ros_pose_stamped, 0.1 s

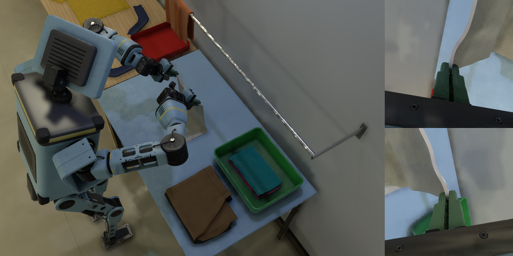R 619 -93 266, 74 0 -67, 67 0 74, 3. L 619 121 264, 74 0 -68, -68 1 -74, 3. Base. Camera 47 -1034 1730, 27 47 -84, 86 -51 -1
right_pose: {position: {x: 0.6192, y: -0.0934, z: 0.2662}, orientation: {x: 0.645, y: 0.647, z: 0.288, w: 0.286}}
right_gripper: {position: 0.0026}
left_pose: {position: {x: 0.6186, y: 0.1205, z: 0.2644}, orientation: {x: -0.645, y: 0.650, z: -0.285, w: 0.284}}
left_gripper: {position: 0.0027}
base: {forward: 0.0000, left: 0.0000, turn_left: 0.000}

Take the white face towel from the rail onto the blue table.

right_pose: {position: {x: 0.5944, y: -0.0934, z: 0.2632}, orientation: {x: 0.645, y: 0.647, z: 0.287, w: 0.287}}
right_gripper: {position: 0.0005}
left_pose: {position: {x: 0.5938, y: 0.1205, z: 0.2624}, orientation: {x: -0.645, y: 0.650, z: -0.285, w: 0.284}}
left_gripper: {position: 0.0002}
base: {forward: 0.0001, left: -0.0001, turn_left: 0.000}
